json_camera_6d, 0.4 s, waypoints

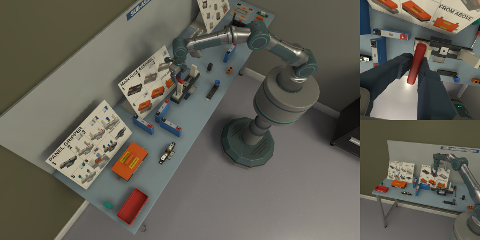R -12 -245 1341, -4 46 88, 61 -69 39, 17. Base. Camera 1334, 6 -47 -88
{"arm": {"position": [-0.012, -0.245, 1.341], "rotation": [-0.792, -0.556, 0.254, 0.609, -0.690, 0.391], "gripper": 0.017}, "base": [0.000, 0.000, 0.000]}

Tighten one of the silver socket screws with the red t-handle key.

{"arm": {"position": [-0.012, -0.244, 1.344], "rotation": [-0.794, -0.553, 0.251, 0.606, -0.692, 0.392], "gripper": 0.000}, "base": [0.000, 0.001, 0.000]}
